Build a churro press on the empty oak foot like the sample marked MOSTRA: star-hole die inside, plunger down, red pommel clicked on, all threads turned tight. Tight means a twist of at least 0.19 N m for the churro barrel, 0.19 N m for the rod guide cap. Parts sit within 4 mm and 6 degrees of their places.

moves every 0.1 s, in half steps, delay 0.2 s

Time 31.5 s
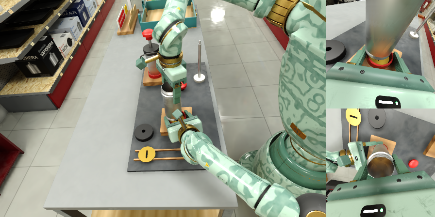C548 R490617368490600498457498590065e516552438 L491649370472538588595500531071e559615273

hold
hold
hold
hold
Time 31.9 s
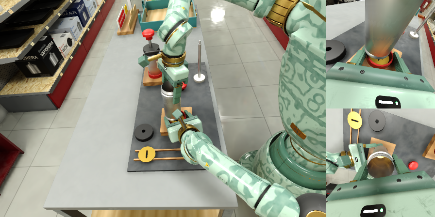C548 R490617368485599497457496590064e517552439 L491649370472538588595500531071e559615273

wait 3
R501498498498500506500
R501496498496500512500
R501496498496500512500
R500496500498500509500
hold
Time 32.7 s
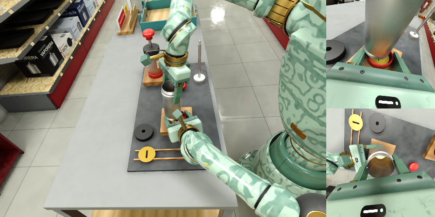C548 R490617368480598495457495590065e517552440 L491649370472538588595500531071e559615273

hold
R501498498
hold
hold
